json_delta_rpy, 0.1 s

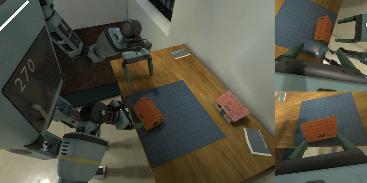R 371 -27 857, 64 31 -70, 44 -90 0, 99. L 404 128 936, 16 -53 -83, -90 -42 9, 110. Base. Camera 363 -324 1416, 4 61 -79, 100 -6 1

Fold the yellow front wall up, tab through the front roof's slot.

{"right": {"position": {"x": -6.2, "y": -2.8, "z": 4.7}, "rotation": {"roll": 0.1, "pitch": -0.1, "yaw": 0.0}, "grip": 1.00}}
